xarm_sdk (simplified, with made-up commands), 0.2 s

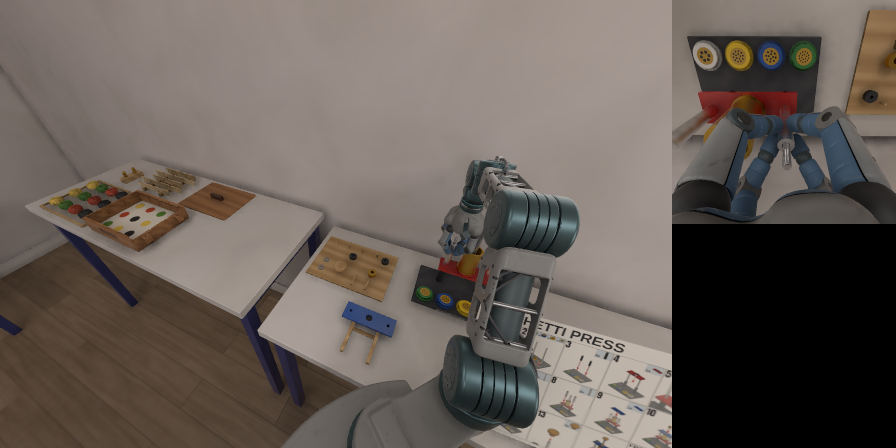R 382 -447 183, 0 0 -100, 100 -7 0, 14, tips 0 -15 157, 17 0 157, 0 18 157, -15 0 157. Base. Camera 17 128 761, 70 -32 -64, -41 -91 0
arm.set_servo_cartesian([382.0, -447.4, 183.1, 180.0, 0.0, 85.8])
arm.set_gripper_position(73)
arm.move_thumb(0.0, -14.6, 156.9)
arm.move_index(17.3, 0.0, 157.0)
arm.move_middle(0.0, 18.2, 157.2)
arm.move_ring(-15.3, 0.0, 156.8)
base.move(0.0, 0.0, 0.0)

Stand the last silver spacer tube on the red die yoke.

arm.set_servo_cartesian([381.7, -446.7, 182.8, 180.0, 0.0, 85.8])
arm.set_gripper_position(107)
arm.move_thumb(0.0, -18.6, 156.9)
arm.move_index(21.3, 0.0, 157.0)
arm.move_middle(0.0, 22.2, 157.2)
arm.move_ring(-19.3, 0.0, 156.8)
